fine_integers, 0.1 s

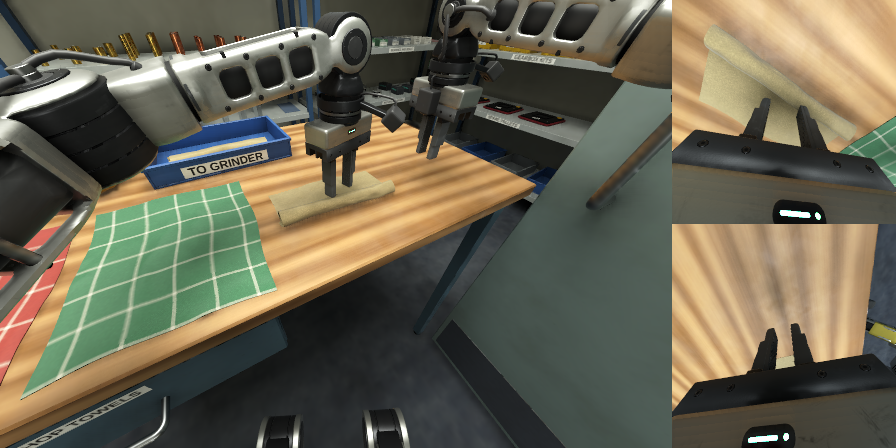R 557 -216 916, 0 0 -100, -91 -41 0, 21. L 485 -28 884, -1 1 -100, -71 70 1, 38. Base. Head -3 43. Camera 122 -4 1120, 73 -4 -68, -5 -100 0
55740,-21555,91622,26334,-17113,35,2053,48456,-2793,88400,12094,-28943,-120,3822,0,0,0,-496,7508

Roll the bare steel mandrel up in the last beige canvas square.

55786,-21554,91579,26329,-17112,24,2053,48549,-2797,88051,12114,-28991,-78,3831,-13,1,0,-470,7508
